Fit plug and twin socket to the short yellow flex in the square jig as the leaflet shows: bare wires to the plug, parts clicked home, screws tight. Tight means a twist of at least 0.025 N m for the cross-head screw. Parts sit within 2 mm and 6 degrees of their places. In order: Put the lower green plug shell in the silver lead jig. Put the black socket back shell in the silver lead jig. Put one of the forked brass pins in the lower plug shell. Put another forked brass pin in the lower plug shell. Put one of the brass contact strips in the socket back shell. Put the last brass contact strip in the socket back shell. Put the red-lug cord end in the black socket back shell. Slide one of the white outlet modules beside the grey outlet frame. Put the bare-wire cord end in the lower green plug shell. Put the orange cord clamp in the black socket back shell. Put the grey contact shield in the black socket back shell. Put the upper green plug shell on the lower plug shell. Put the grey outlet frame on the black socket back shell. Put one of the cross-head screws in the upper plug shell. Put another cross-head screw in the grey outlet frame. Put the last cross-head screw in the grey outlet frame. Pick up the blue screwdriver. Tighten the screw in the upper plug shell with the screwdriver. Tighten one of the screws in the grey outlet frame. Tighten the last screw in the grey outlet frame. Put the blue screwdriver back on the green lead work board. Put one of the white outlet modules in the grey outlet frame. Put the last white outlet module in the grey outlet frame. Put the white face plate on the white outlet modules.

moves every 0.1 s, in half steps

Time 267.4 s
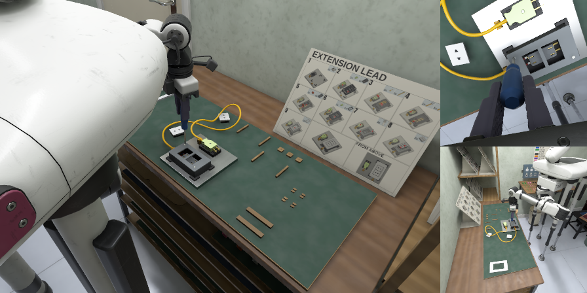C541 R477621421502600502548501412022e388579409

R498514499498532501500
hold
hold
R498500499
R500488500
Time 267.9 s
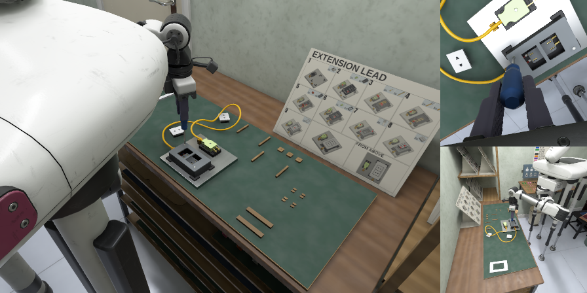C541 R477620421502600501542500409022e388580410

R500482500499494502500
R501482496500480500500
R502490492500450500500e499466489
R503496489502420501500e498454485
R505500485502400501500e500446481
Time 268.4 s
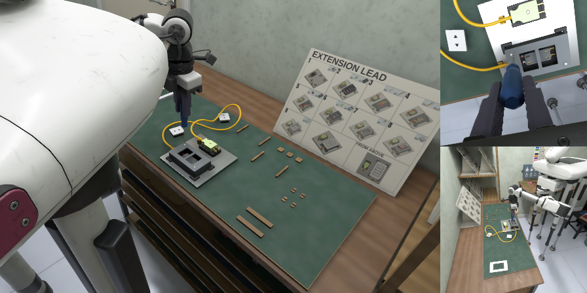C541 R478618420501600502576500435022e389573408

R508500481502390499500e503442478
R507500483502386499500e506462487
R508500481502384499500e508476494
R508500481502384499500e509496505
R508500481502384501500e512502510
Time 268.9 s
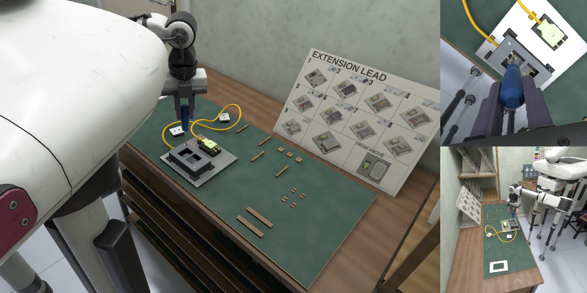C541 R480617415500600502595500530022e390565405

R507500483502384501500e510498507
R505500483502384501500e510500507
R506500481502384501500e507494504
R508500481502384501500e509496505
R508500481502384501500e510504509
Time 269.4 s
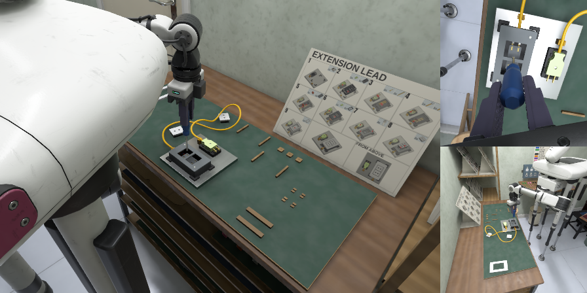C541 R482617410498600500523500597022e393564407

R508500481502384501500e506502506
R507500483502384499500e505500504
R508500481502384501500e506504506
R508500481502384501500e505498504
R508502481502384501500e506496502
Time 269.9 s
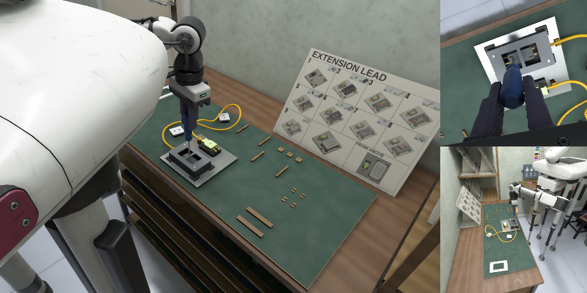C541 R484617406498600498428500569022e395564408

R508500481502384499500e503506505
R508500481502384499500e506512508
R509500484502384499500e505504506
R509500484502384501500e505500504
R507500483502388499500e506500502
